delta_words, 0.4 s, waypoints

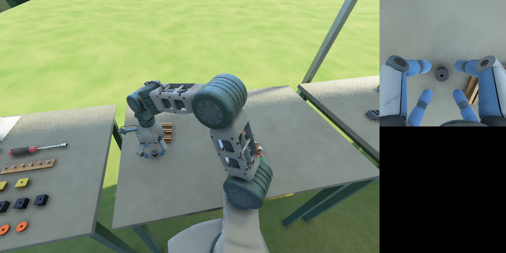R -156 598 451, 0 100 0, 52 0 85, 65, tips 0 -42 157, 42 0 157, 0 42 157, -42 0 157. Base. Camera 650, 0 71 70, 100 0 0

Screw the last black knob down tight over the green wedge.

R right 1 down 21 near 1 ccw 1 close 34t500518500i480500500m500482500r518500500 B500500500
